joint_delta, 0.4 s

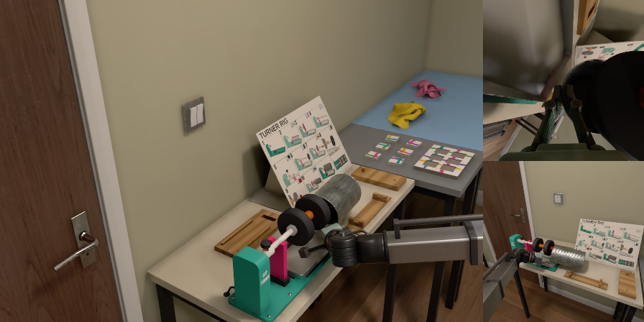R joints -27 80 164 164 -69 -75 -16, 874 191 54, 58 -72 -38, 50 -5 86, 6. Torso joints 583. Camera 296 1297 915, 56 -70 -45, -79 -61 -5

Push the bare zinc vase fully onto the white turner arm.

R490502505505516495507494
